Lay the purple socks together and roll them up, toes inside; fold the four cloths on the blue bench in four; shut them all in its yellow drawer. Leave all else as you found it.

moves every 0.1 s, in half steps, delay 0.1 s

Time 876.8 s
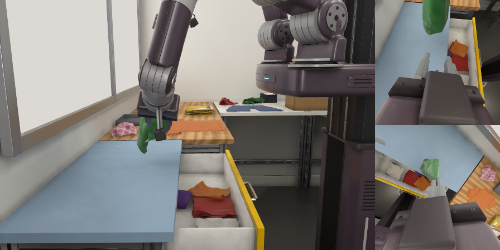C511 R478494513470595501441481579002e551405534 L481539460494557582599514498040e513444423

R504498504490534500500
R502498504490534500500
R502498504488536500500
R502498504488536500500
R502498504490534500500
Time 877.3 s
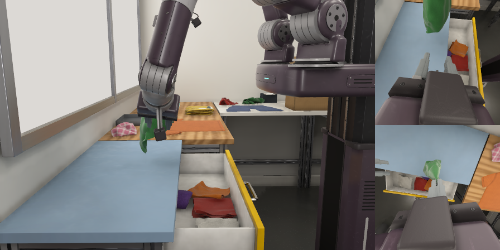C511 R478494514470596501471491595002e552405534 L481539460494557582599514498040e513444423

R502498504490534500500
R502498504490536500500
R502498504490534502500
R502498504490534502500
R502498504490534500500
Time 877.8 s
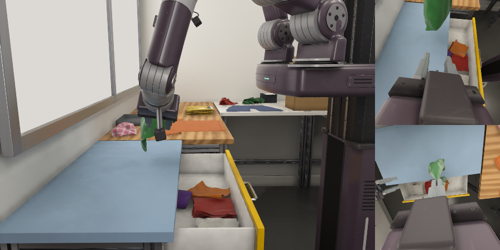C511 R478494514470596501500499600002e552405534 L481539460494557582599514498040e513444423

R502498506490534500500
R504500506488536500500
R504500504488536500500
R502500504490534500500
R502500504490534500500
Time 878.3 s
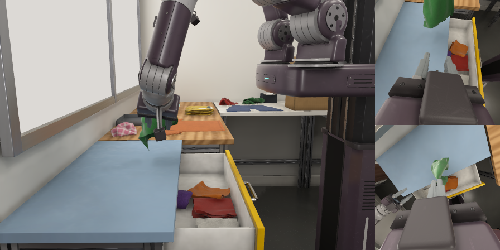C511 R478494515471596501536510593002e552405534 L481539460494557582599514498040e513444423

R502500504490536500500
R502500504490536502500
R502500504490534502500
R504500502490534500500
R504500502490534500500
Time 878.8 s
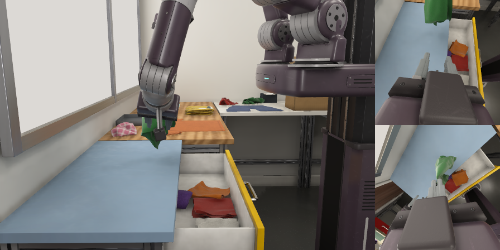C511 R478495515470596501564519574002e552405535 L481539460494557582599514498040e513444423

R502500504490534500500
R502500504490534500500
R502500504488534500500
R502500504488534502500
R504500504490534500500
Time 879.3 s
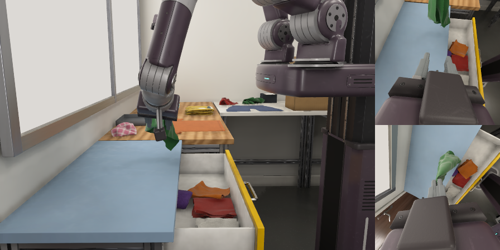C511 R478495516471596501584525548002e551405535 L481539460494557582599514498040e513444423

R504500502492526500500
R502500502496518500500
R502498502498510500500
hold
hold
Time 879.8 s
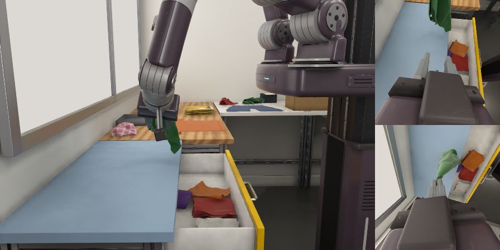C511 R478496516471596501591527530002e551405535 L481539460494557582599514498040e513444423

hold
hold
hold
hold
hold
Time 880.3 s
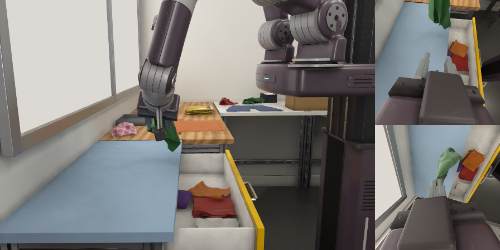C511 R478495516471596501591527530002e551405535 L481539460494557582599514498040e513444423

hold
hold
R502502502
R502506502
R504508502
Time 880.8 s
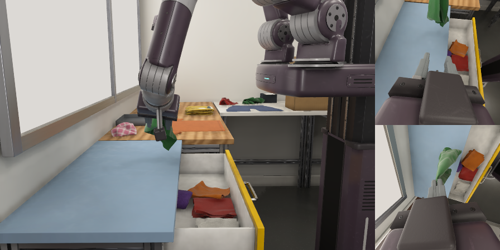C511 R478496516471596501591527530002e551406535 L481539460494557582599514498040e513444423

R504510502498502502500
R502512502
R502510502
R502508502
R504506502
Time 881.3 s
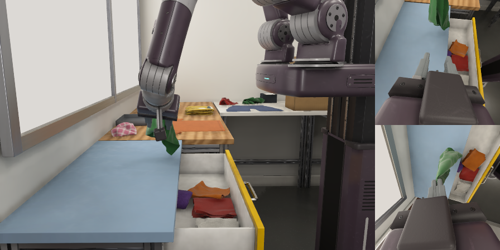C511 R478499516470596501591528529002e550406534 L481539460494557582599514498040e513444423

R504504502
hold
hold
hold
hold
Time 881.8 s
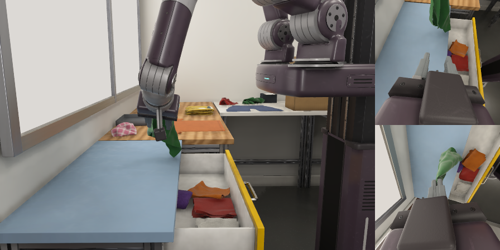C511 R478500516470596501591528529002e550407534 L481539460494557582599514498040e513444423

hold
hold
hold
hold
hold
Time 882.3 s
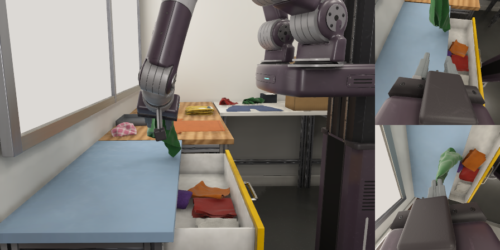C511 R478500516470596501591528529002e550407534 L481539460494557582599514498040e513444423

hold
hold
hold
hold
hold
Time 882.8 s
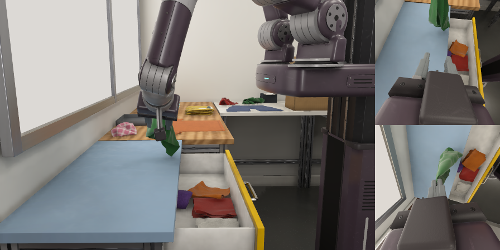C511 R478500516470596501591528529002e550407534 L481539460494557582599514498040e513444423

hold
hold
hold
hold
L502504520504500496494
